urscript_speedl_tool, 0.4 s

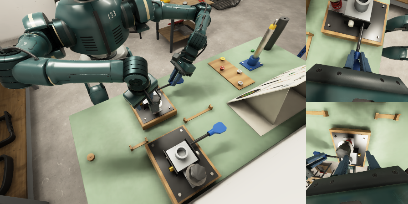R -56 469 352, 1 97 25, -72 18 -67, 52. L 66 537 518, -44 87 -23, -46 0 89, 17. Base. Camera 606, -4 80 60, 100 5 0

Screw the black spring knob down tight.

speedl(in_tool([0.010, -0.055, -0.023, -0.23, 0.22, -0.08]), a=5) # right
rq_move(136) # right
speedl(in_tool([-0.001, -0.002, -0.008, 0.01, -0.03, -0.01]), a=5) # left
rq_move(235) # left
set_base([0.000, 0.000, 0.000])
